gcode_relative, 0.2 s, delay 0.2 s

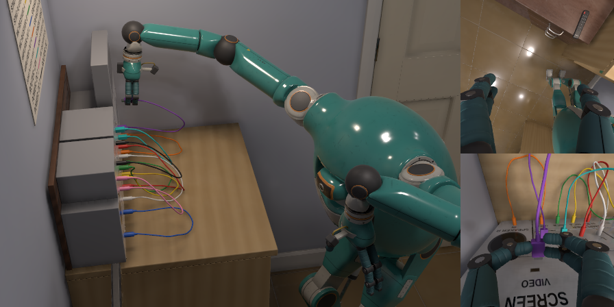R 453 -668 220, 16 2 -99, 35 93 7, 14, tips 0 -15 128, 12 16 130, -12 16 131. L 366 311 262, 0 0 -100, 0 -100 0, 126, tips 0 75 145, 12 -74 147, -12 -74 147. Base. Camera 1128 1046 1305, -43 -69 -58, -85 53 -1

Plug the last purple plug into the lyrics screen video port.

T1 G91 G1 X0.0 Y0.0 Z0.0 A0.0 B0.0 C0.0 S0.4
